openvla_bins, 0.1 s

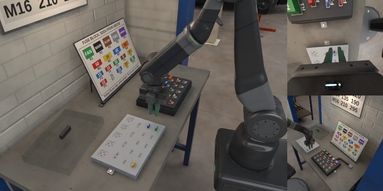R 43 70 939, 1 81 58, 90 25 -37, 17. Base. Camera 653, -1 -82 -58

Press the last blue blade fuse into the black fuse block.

123 139 127 128 127 129 39 128 128 128
